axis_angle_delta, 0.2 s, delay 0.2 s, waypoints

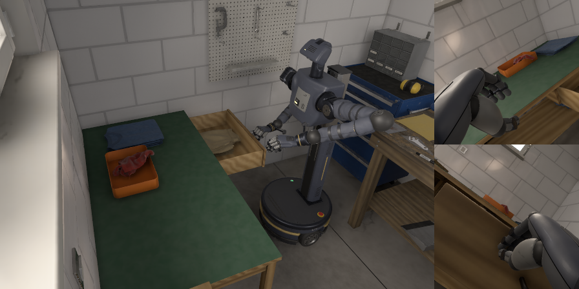R 273 -220 96, 73 20 -65, 62 17 76, 0, tips 15 41 124, 21 51 126, 4 48 124, -12 49 121, -27 53 109. L 425 233 369, 40 -37 -84, -84 23 -50, 39, tips 15 -20 124, 21 -73 125, 4 -74 125, -12 -74 122, -27 -76 109. Base. Camera 1175 1375 1333, -29 -76 -58, -94 35 1

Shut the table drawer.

right position: 2.7 0.1 0.0; rotation: -0.62 0.77 0.18 0.1; thumb: 0.1 0.4 -0.1; index: 0.0 -0.3 -0.1; middle: 0.0 0.2 0.1; ring: 0.0 0.2 0.1; little: 0.0 0.0 0.0
left position: 0.0 -0.1 -0.1; rotation: -0.07 1.00 -0.06 0.1; gripper: 3.9; thumb: 0.0 0.1 0.0; index: 0.0 0.0 0.0; middle: 0.0 0.0 0.0; little: 0.0 0.0 0.0
base: 0.0 0.0 0.0
